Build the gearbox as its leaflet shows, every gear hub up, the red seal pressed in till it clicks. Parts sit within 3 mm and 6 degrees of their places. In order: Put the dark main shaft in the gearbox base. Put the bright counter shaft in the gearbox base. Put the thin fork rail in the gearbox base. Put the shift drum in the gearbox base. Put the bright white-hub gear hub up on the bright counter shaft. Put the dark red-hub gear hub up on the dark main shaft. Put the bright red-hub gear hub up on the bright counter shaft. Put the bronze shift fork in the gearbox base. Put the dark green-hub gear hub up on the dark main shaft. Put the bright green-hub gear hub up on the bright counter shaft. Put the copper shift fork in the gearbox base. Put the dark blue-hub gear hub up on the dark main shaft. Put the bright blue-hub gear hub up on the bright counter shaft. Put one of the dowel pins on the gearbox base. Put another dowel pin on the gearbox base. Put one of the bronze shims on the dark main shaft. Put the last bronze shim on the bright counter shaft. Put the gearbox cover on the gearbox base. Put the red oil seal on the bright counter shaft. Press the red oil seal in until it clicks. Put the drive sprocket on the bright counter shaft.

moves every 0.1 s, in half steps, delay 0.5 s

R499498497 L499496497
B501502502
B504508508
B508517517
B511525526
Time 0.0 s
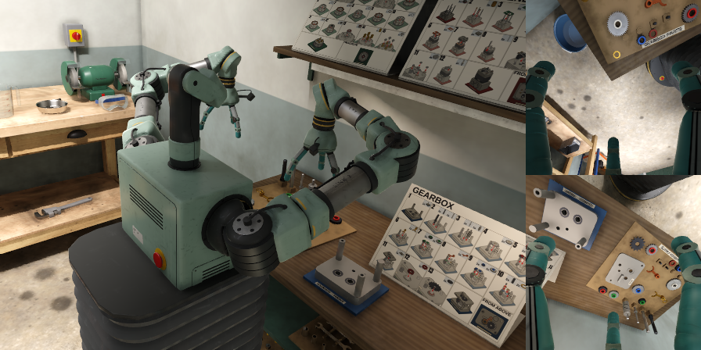C526 R548630518500600500435500576142t500418647i571541647m429541647e578584456 L475630606500600500565500424142t500582647i571459647m429459647e413593580

B514533534
B518541541
B521548548
B523554554
L497498498 B524559558
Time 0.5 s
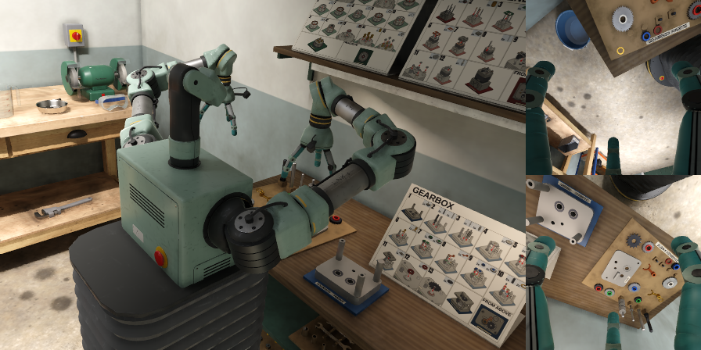C526 R545630525500600500433499574142t500418647i571541647m429541647e576584462 L470629610500600500567500426142t500582647i571459647m429459647e410593582

B525562562
B526565565
B526567567
B527567567
B526565566
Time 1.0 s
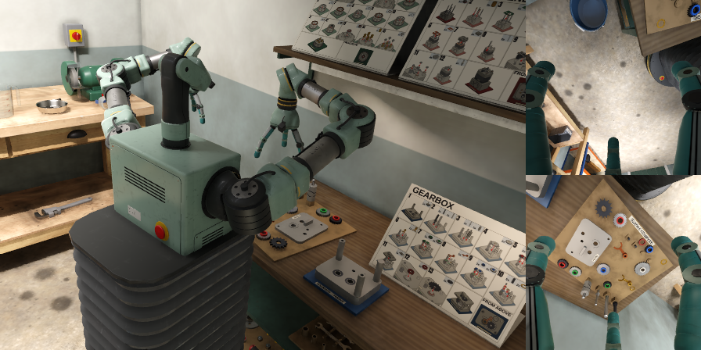C526 R522630563500600500421500562142t500418647i571541647m429541647e565584502 L433630634500600500579500438142t500582647i571459647m429459647e381593595

B526563563
B525560559
B523556555
B520550550
B518543544
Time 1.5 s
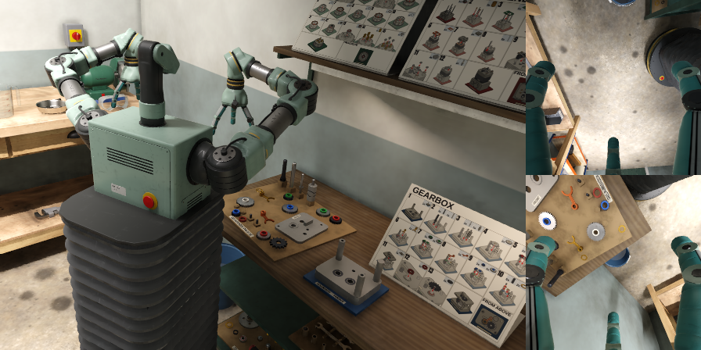C526 R478630607500600500409500542142t500418647i571541647m429541647e535584557 L376630656500600500591500458142t500582647i571459647m429459647e335593605

B516536537
B513528529
B509520520
B505511511
hold
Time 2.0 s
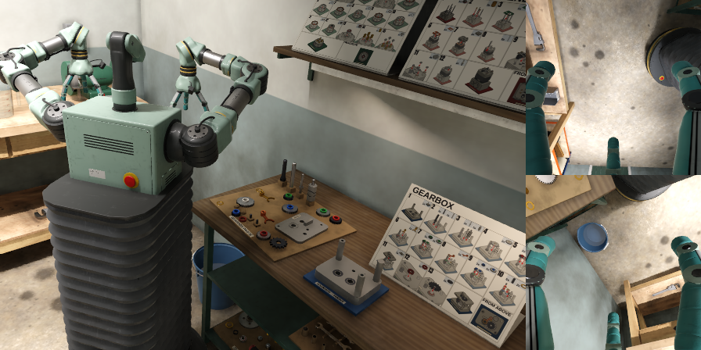C526 R434630637500600500403500523142t500418647i571541647m429541647e499584600 L324630664500600500597499477142t500582647i571459647m429459647e293593606

hold
hold
hold
hold
hold
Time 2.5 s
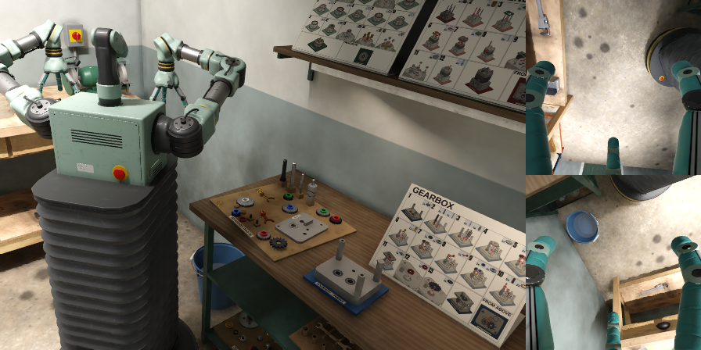C526 R416630646500600500401500515142t500418647i571541647m429541647e480584617 L304630664500600500599499485142t500582647i571459647m429459647e275593603

hold
hold
hold
hold
L501498498
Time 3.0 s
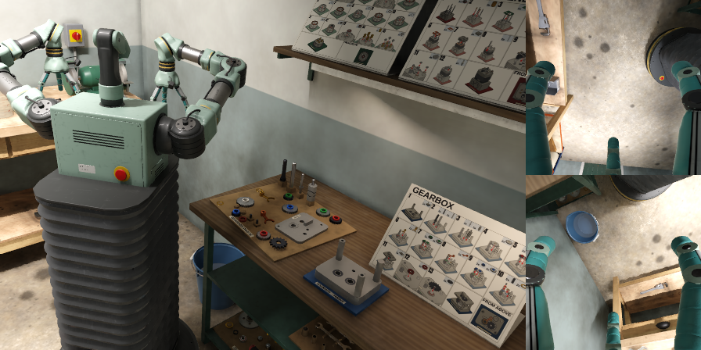C526 R416630645500600500401500515142t500418647i571541647m429541647e480584617 L304630664500600500599500485142t500582647i571459647m429459647e275593603

hold
hold
hold
R502498497
hold
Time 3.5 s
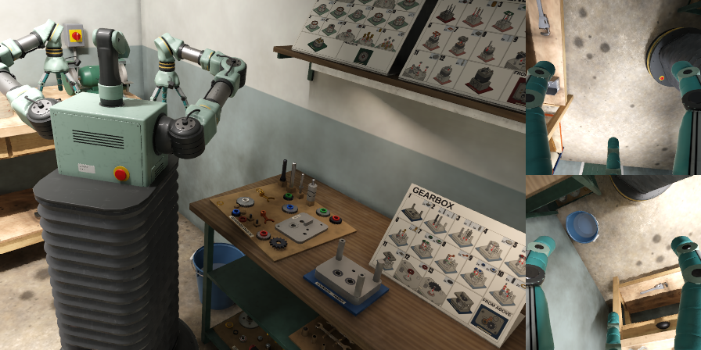C526 R416630645500600500401500515142t500418647i571541647m429541647e480584617 L304630664500600500599500485142t500582647i571459647m429459647e274593603

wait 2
R531506499t500507500i494496500m506496500
R562514501t500512500i490494500m510494500
R600524503t500511500i490494500m510494500
R626530502t500509499i491495499m509495499
R642534502t500506500i491495500m509495500
R647536503t500505500i490495500m510495500
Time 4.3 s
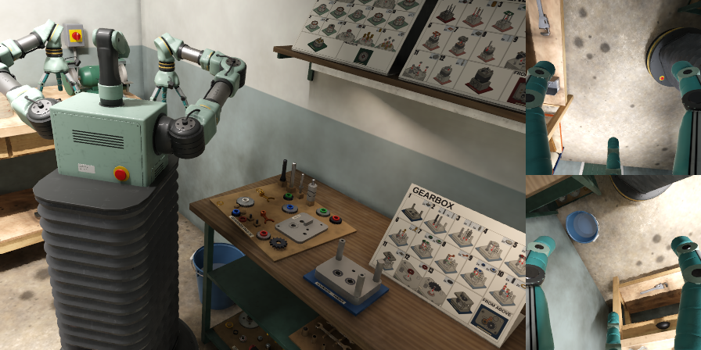C526 R416630645500600500401500515142t500418647i571541647m429541647e480584617 L304630664500600500599500485142t500582647i571459647m429459647e275593603

R647538503t500506500i490494500m510494500
R646538504t500507500i490494500m510494500
R649538504t500508500i490494500m510494500
R649538504t500508500i490494500m510494500
R650538505t500508500i490494500m510494500
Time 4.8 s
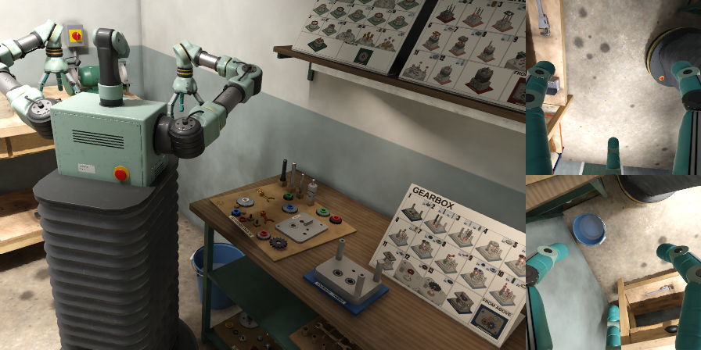C526 R436635646500600500401500515112t500434647i555532647m445532647e494587612 L304630664500600500599500485142t500582647i571459647m429459647e275593603

R649538504t500508500i490494500m510494500
R649538504t500508500i489494500m511494500
R649536504t500511500i489494500m511494500
R649536504t500512500i489494500m511494500
R649536504500502500500t500512500i495497500m505497500
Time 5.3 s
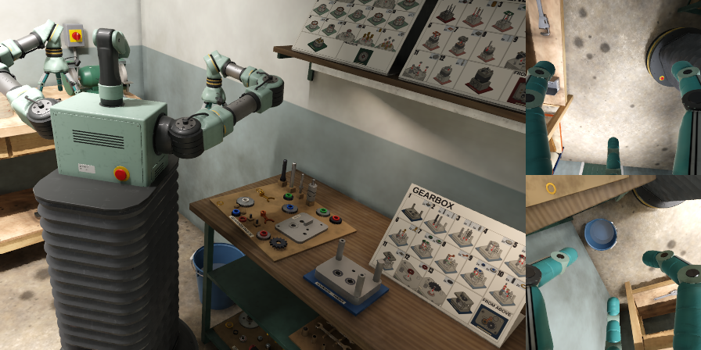C526 R463643648500600500401500515082t500445647i540523647m460523647e513592601 L304630664500600500599500485142t500582647i571459647m429459647e274593603

R649538504t500512500i495497500m505497500
R649538504t500513500i496498500m504498500
R648538505t500503499i494497498m506497498
R646538504t500514494i480488490m520488490
R641538504t500503499i497498499m503498499
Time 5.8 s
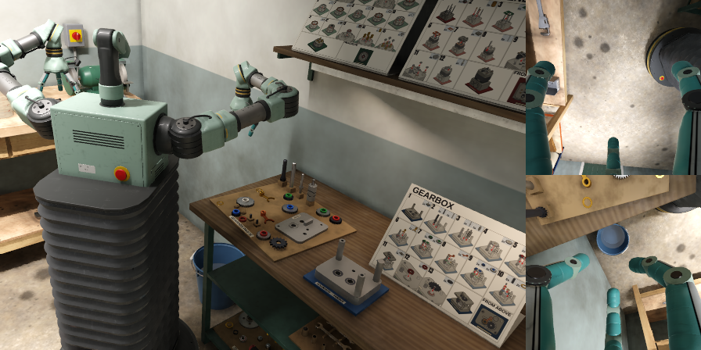C526 R491650649500600500401500515048t500461647i525514647m475514647e526597589 L304630664500600500599500485142t500582647i571459647m429459647e274593603

R632540504t500513496i488493494m512493494
R613542501t500496503i510506505m490506505
R588540501t500497503
R557530498t500495503
hold
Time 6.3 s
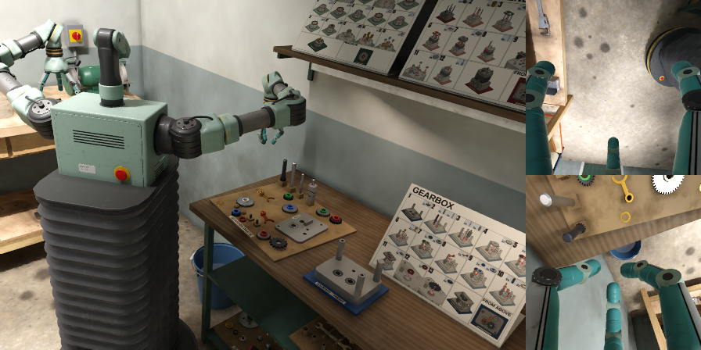C526 R517657650499600499401499516026t500474645i516509644m484509644e532601581 L304630664500600500599500485142t500582647i571459647m429459647e274593603

hold
hold
hold
hold
hold
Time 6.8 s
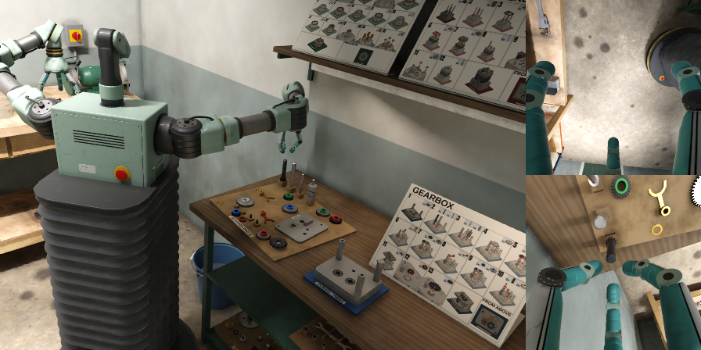C526 R538665651499600499401499516029t500476647i519511647m481511647e533606580 L304630664500600500599500485142t500582647i571459647m429459647e274593603

hold
R498496499
hold
R498494496
R498496496
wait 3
R499522497
R498548496
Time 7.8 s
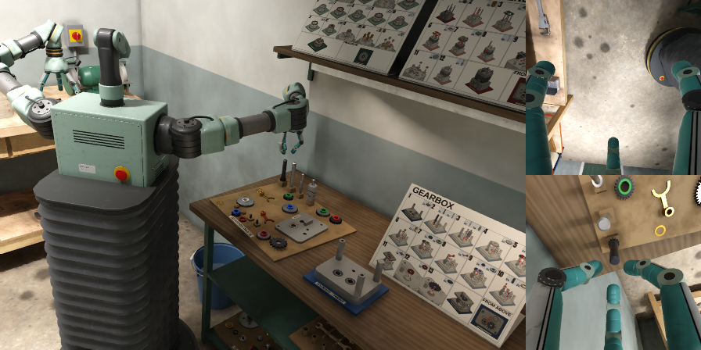C526 R539666651500600500401500516031t500476647i520512647m480512647e533606581 L304630664500600500599500485142t500582647i571459647m429459647e274593603

R498568496
R498572496
R499570497
R500562496
R500544496503500499500
R499524497
